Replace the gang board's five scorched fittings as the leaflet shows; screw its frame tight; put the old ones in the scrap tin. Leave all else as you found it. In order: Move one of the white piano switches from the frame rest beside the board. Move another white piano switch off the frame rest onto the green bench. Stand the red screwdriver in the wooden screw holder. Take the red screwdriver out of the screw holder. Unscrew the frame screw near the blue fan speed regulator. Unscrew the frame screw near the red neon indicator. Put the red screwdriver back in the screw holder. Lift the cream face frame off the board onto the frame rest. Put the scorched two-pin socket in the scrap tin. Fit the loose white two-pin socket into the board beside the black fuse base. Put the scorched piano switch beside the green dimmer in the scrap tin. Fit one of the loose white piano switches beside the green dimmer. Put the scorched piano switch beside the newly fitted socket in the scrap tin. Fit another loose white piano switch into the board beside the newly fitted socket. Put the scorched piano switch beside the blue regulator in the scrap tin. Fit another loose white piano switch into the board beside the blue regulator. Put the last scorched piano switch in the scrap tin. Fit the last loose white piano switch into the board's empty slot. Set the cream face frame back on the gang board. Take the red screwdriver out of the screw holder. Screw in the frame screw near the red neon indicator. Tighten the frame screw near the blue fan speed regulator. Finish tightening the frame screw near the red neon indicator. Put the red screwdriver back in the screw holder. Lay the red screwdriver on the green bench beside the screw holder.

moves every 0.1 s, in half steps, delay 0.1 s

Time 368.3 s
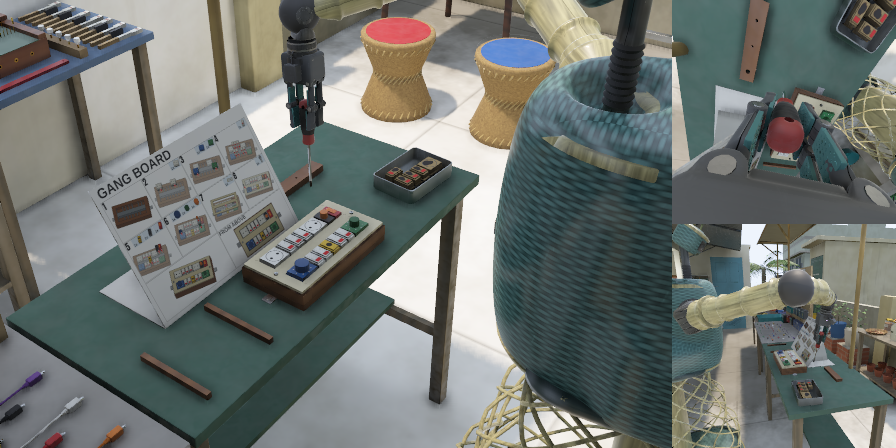C536 R483718661503598481585487448030e597645700

R447508558489452509500
R447510558488452511500
R451514556489454512500
R458516546492462511500
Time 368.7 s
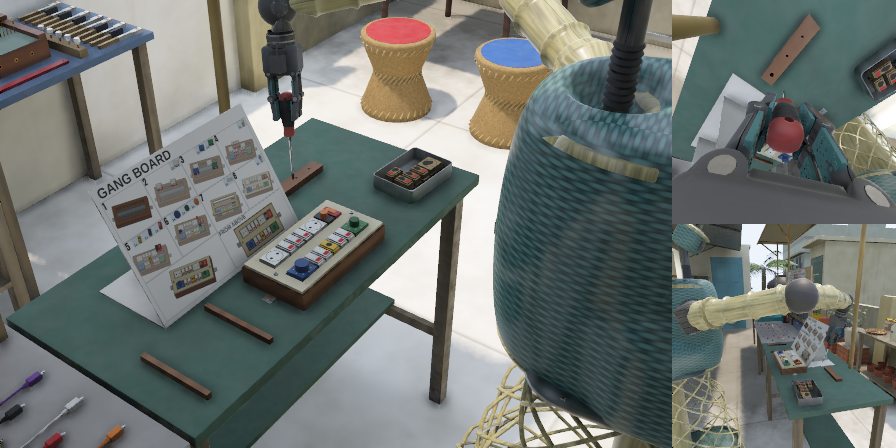C536 R471720674505596473598491484030e588651699

R470518533493472510500e469528495
R482526519497484505500e480528498
R493530507499492502500
R497520500
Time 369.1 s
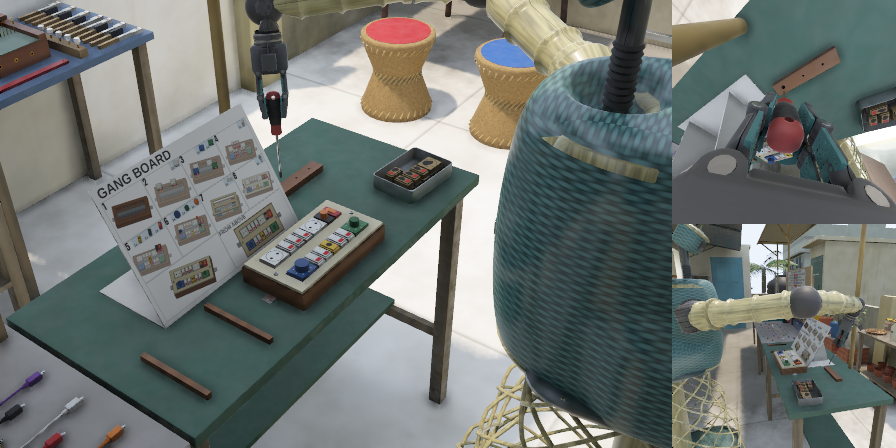C536 R464725682505595469600496506030e581657698

hold
hold
hold
R502508494499502502500
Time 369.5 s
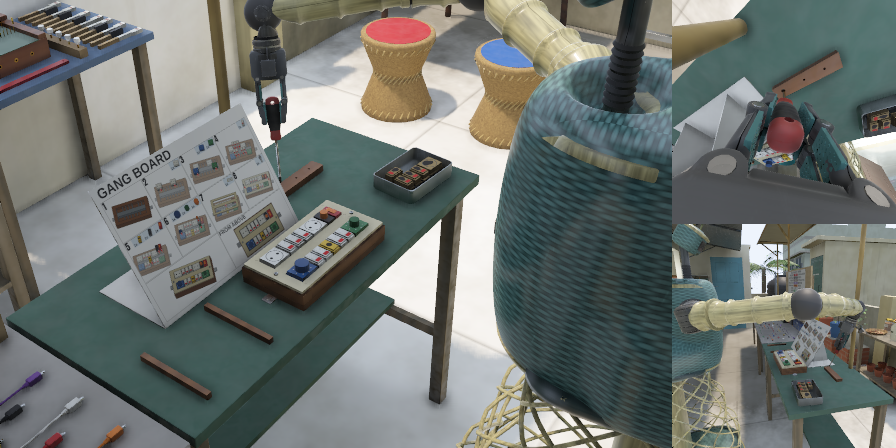C536 R464728682505595469600497507030e580658698

R501516491
R502520494497500500500
R501520496494500501500
R500522497494500501500
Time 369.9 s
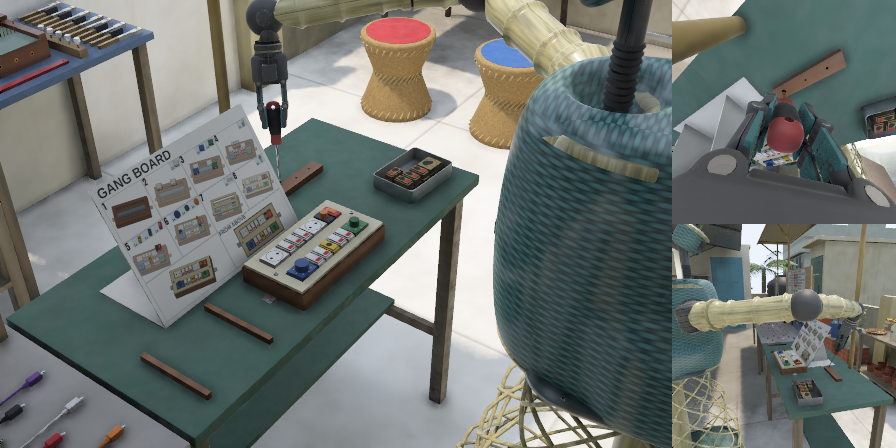C536 R464731681505595468600497507030e581659698

R499520502493500500500
R498518506491500499500
R499516509491500499500
R498508506493500500500
